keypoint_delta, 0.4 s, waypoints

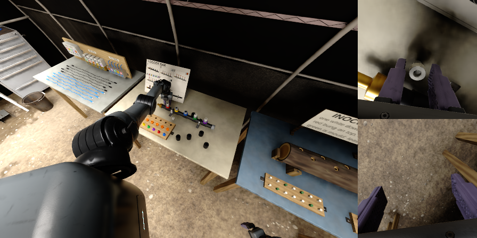R 342 795 -141, 0 100 0, -29 0 96, 94. L -101 803 739, 0 100 0, 99 0 -14, 35. Base. Head 73 55. Camera 1656, 0 82 58, 100 0 0

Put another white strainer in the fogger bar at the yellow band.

L500500499466500506535500496 B500500500
